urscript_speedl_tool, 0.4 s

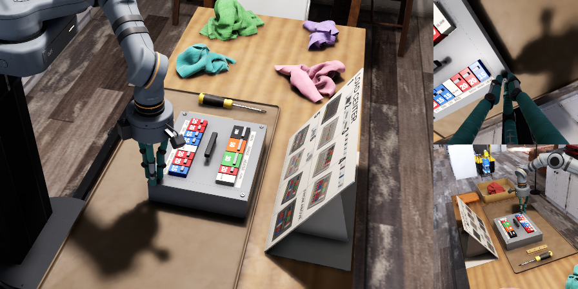R -122 916 957, 0 100 0, -3 0 -100, 16. Base. Camera 1837, 2 65 76, 100 -3 0

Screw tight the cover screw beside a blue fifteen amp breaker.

speedl(in_tool([0.000, -0.001, -0.001, 0.00, -0.01, -2.24]), a=5)
rq_move(224)
set_base([0.000, 0.000, 0.000])
